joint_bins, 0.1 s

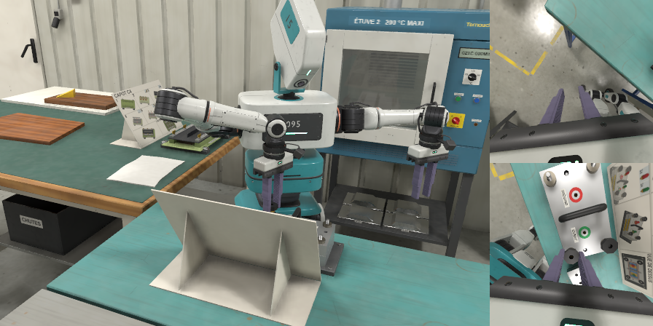R joints 118 32 -105 126 -70 77 -128, 317 -97 1014, -1 0 -100, 60 -80 0, 34. L joints 104 92 -88 126 -81 103 -128, 309 399 1028, 0 0 -100, 28 -96 0, 36. Torso joints 386. Base. Camera 1473 -348 1622, -92 13 -37, 14 99 1

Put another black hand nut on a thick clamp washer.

132 127 124 128 130 125 171 45 128 128 128 128 128 128 128 72 128 128 128 128
